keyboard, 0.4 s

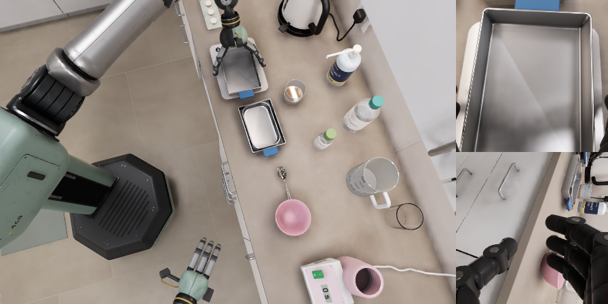R -49 957 -59, 35 48 81, 19 -88 44, 29, tips 0 -24 145, 23 22 147, 0 22 147, -23 22 147. L 46 991 554, 19 80 -58, -97 6 -23, 126, tips 0 84 140, 23 -83 141, 0 -82 142, -23 -83 141. Camera 1033, 1 97 24, 100 -1 0

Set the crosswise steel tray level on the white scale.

R> x1 L> a6 r39 w19
